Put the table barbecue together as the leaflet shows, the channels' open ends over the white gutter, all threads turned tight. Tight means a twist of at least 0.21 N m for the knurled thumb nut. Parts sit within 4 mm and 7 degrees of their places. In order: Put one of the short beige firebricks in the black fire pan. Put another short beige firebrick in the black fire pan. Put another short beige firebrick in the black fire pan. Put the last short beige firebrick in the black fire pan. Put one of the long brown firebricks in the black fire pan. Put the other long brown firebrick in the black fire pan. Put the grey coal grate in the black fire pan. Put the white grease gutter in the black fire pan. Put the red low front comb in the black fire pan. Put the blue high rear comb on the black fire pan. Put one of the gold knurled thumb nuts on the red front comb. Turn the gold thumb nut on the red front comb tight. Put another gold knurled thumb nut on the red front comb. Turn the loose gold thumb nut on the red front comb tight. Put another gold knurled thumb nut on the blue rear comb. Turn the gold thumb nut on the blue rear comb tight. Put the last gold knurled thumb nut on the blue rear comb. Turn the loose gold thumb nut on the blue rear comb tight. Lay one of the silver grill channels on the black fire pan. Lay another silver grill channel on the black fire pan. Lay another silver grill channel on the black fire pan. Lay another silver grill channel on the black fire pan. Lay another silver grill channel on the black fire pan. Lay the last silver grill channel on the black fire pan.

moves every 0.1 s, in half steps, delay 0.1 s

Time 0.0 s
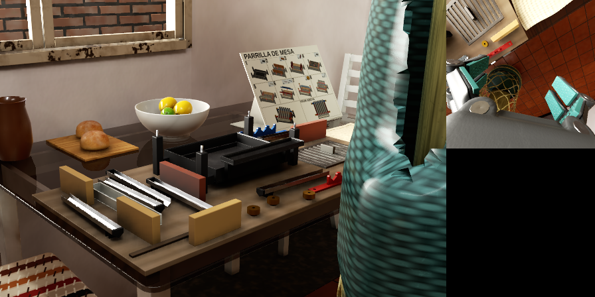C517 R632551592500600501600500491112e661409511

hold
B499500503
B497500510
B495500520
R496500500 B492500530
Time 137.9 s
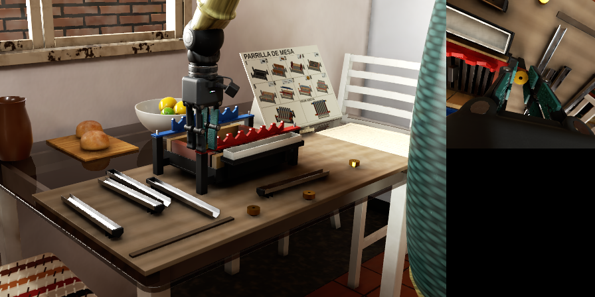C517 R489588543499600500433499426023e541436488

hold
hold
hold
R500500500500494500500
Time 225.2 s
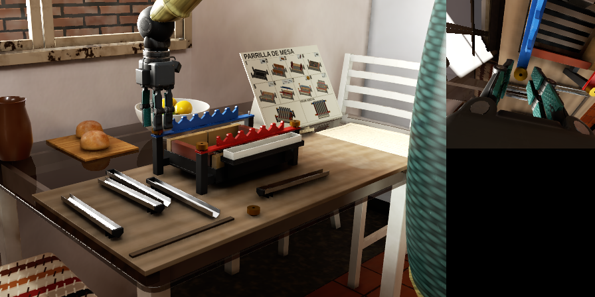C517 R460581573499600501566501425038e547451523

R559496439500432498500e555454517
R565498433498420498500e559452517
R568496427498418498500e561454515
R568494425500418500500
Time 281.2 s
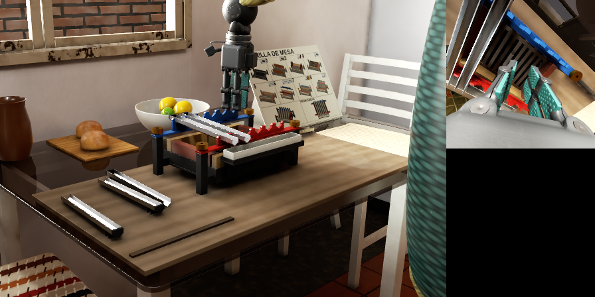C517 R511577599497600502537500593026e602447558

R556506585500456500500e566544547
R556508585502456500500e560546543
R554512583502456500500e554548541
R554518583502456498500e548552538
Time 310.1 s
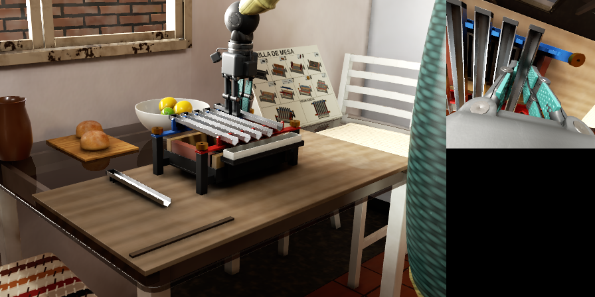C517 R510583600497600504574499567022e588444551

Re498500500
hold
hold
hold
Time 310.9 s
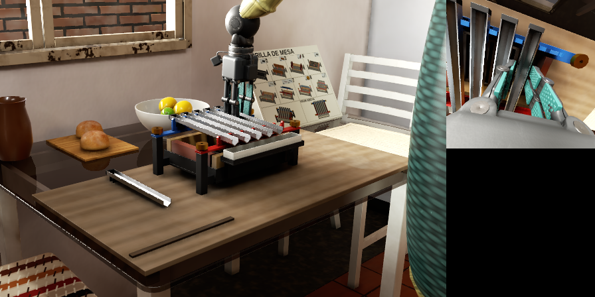C517 R510584600497600504573499568027e588445551

R500470498
R500460498
R487464487
R464482464
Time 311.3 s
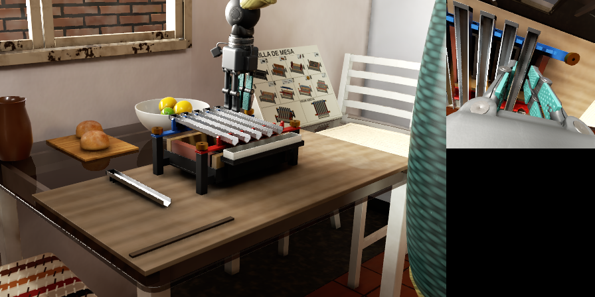C517 R510577600497600505574499568026e590442549

R445498445
R433502435
R431500433498500498500
R431500431e449504472
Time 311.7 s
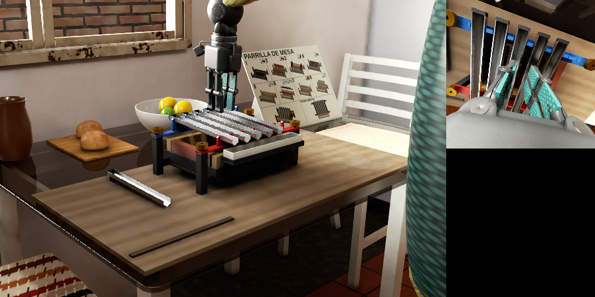C517 R496576586498600504574499568026e578440541

R429502433
R429500433
R429500431
R429500429498500500500
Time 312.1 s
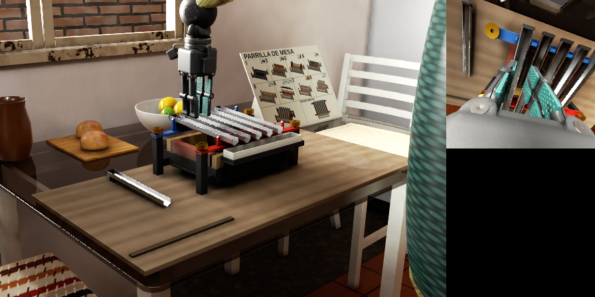C517 R482577573498600504574499568026e570441536

R435516437
R443542445
R448562449e443542485
R450566450e443546487
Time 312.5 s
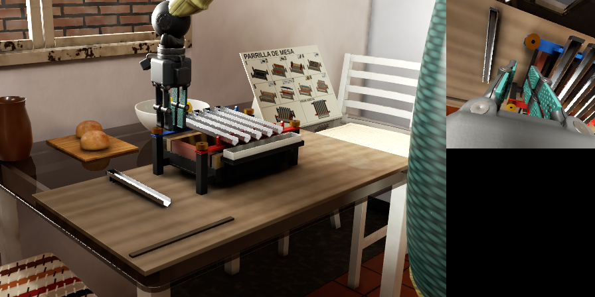C517 R469583560498600503574499568026e557445528

R450566450e441548483
R448566449500500500500
R452562454
R458554460
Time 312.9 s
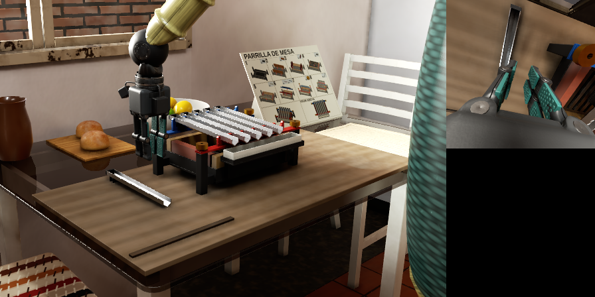C517 R457598549499600502574499568026e544455525

R469542468
R481528479
R491516488
R496506496
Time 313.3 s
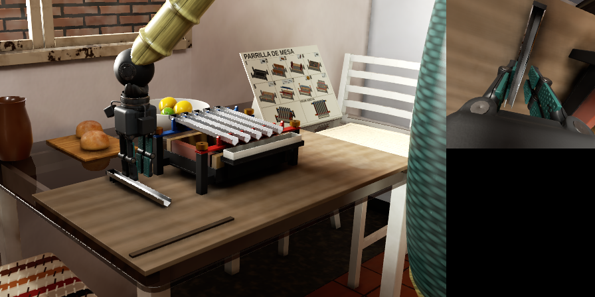C517 R451606543499600503574499568026e536463521

hold
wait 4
R500500502
hold
hold
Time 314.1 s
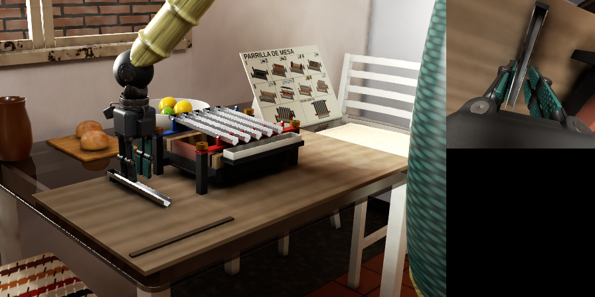C517 R451606543498600503574499568026e535464520

hold
R500510500500500500508
R500522500
R500528500
R500526500
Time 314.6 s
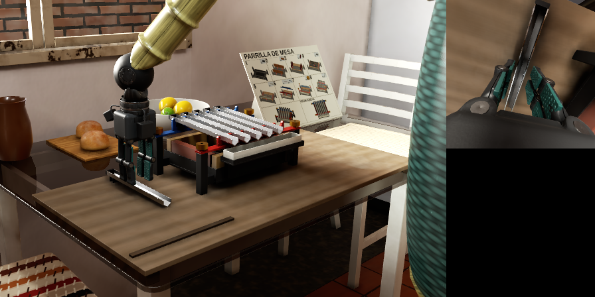C517 R451610543499600502574499568034e534466521

R500518500
R500512498
hold
hold
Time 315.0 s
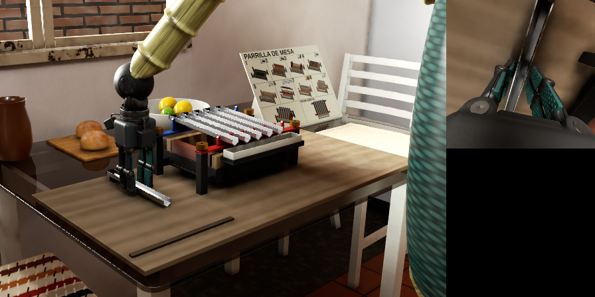C517 R451613543498600502574499568034e533468521

hold
R500500500500500500466
hold
hold
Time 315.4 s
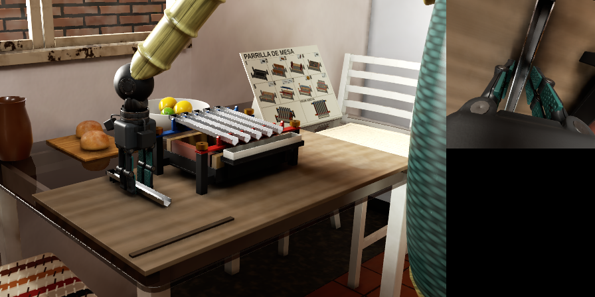C517 R451613543498600503574499568029e533468521

hold
R500496500
R500478500
R504454500
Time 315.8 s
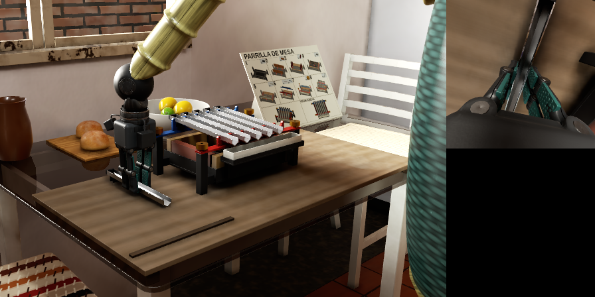C517 R451612543498600502574499568022e534467521

R516436509e532456508
R527426521
R537420532
R541416532
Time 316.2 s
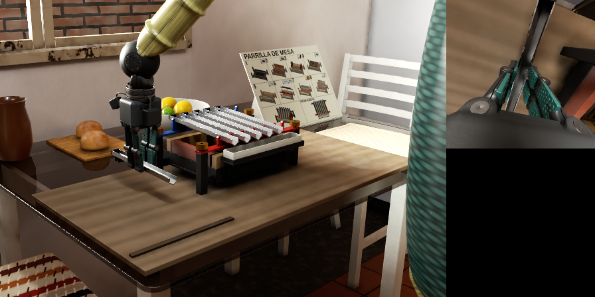C517 R455599546498600503574500568022e539459522

R543412532
R542412534
R552426541
R562444549e565460525
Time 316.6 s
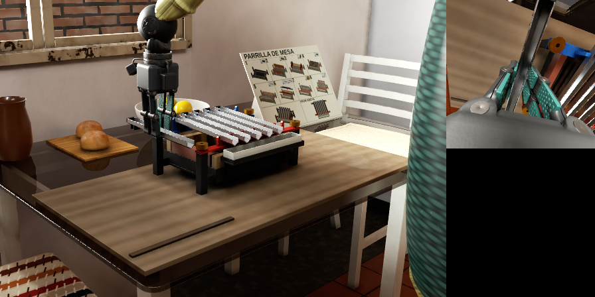C517 R464581553498600503574500568022e552446524

R569462555e567468531
R575476560500502500500e564474533
R579488562e560482533
R579496564502500500500e558488533
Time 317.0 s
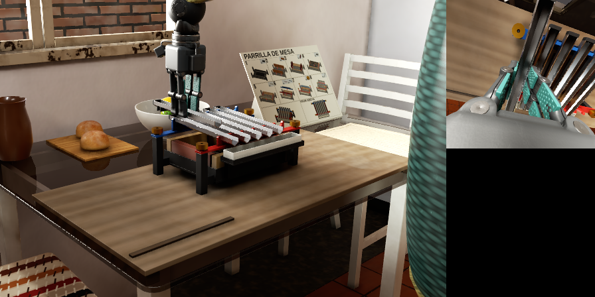C517 R480574566498600503574500567022e566438530

R579500564
R579500564
R579500562
R579500560
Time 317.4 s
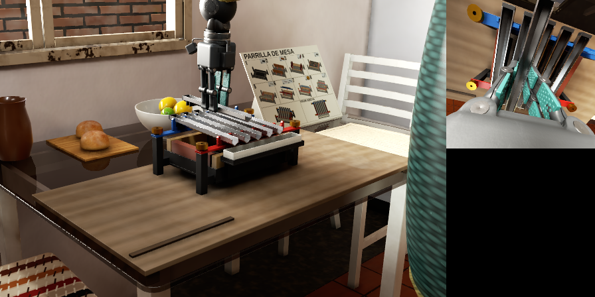C517 R500574582498600503574500567022e582436539

R579500562502500500500e562498533
R577498560
R571500555
R558500547
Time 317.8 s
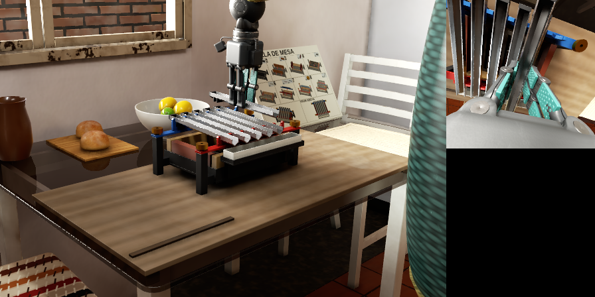C517 R515574593497600504574500567022e593436545

R541500532
R527500519
R514500509
hold
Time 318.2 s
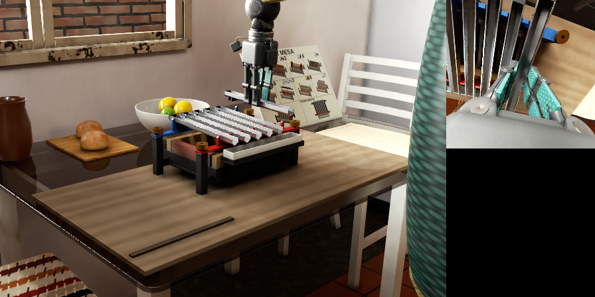C517 R523575600498600504574499567022e600436548

hold
hold
hold
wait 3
R498502498500500502500
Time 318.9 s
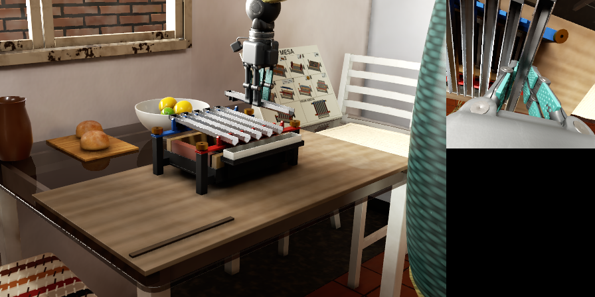C517 R523575600498600504574499567022e600436548

R498506500
R498518500
R498528500
R500534498
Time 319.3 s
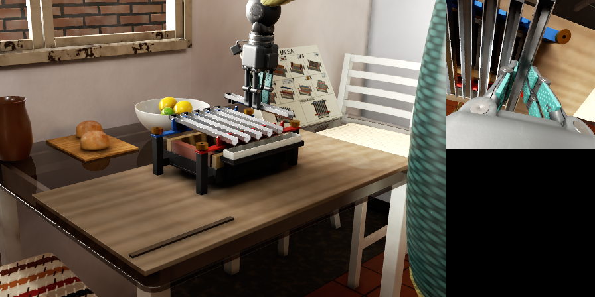C517 R523578600497600504574500567022e599438549

R500532498
R500524498
R500514498
R500506498502500502500
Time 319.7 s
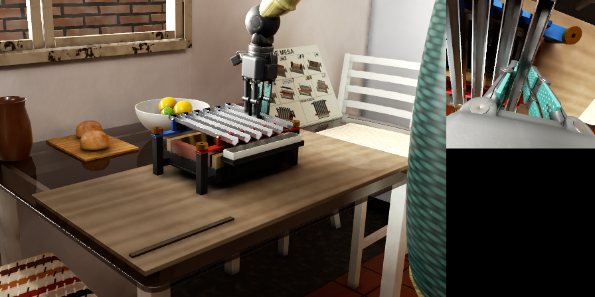C517 R523584600497600504574500568022e596441551

hold
hold
hold
R500500500500500500510
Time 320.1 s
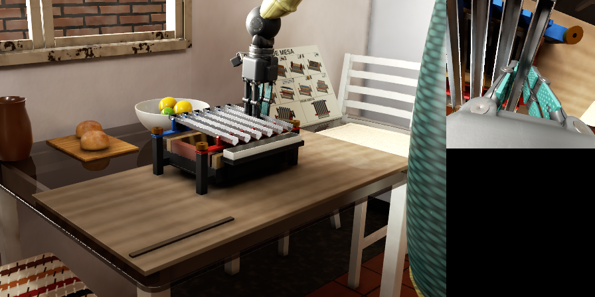C517 R523585600496600504574500568022e596441551

R500500500500500500506
hold
hold
R498490498
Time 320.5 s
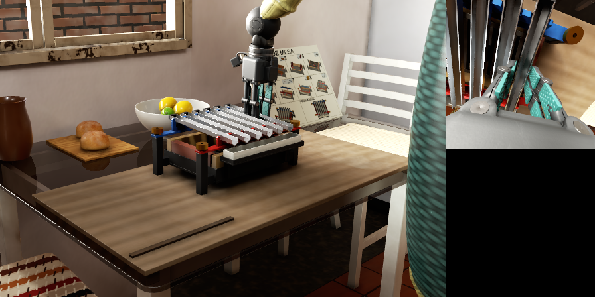C517 R523585600497600504574500568028e596441551

R498474498e514488495
R500450498e525478489
R500428498e531468481
R504424494e531464477
